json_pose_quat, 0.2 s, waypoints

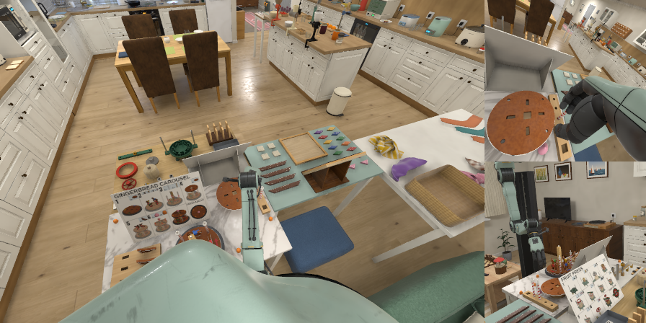R 407 473 225, -4 7 -100, 80 60 1, 34, tips 19 30 149, 30 83 150, 8 82 149, -14 48 80. Base. Head 54 50. Camera 75 62 1038, 38 52 -77, 81 -59 0
{"arm": {"position": [0.407, 0.473, 0.225], "rotation": [0.036, -0.448, -0.893, -0.024], "gripper": 0.034, "thumb": [0.019, 0.030, 0.149], "index": [0.030, 0.083, 0.150], "middle": [0.008, 0.082, 0.149], "ring": [-0.014, 0.048, 0.080]}, "base": [0.000, 0.000, 0.000], "head": [0.938, 0.873]}

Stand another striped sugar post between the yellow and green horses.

{"arm": {"position": [0.465, 0.485, 0.214], "rotation": [0.012, -0.483, -0.875, -0.012], "thumb": [0.019, 0.029, 0.149]}}
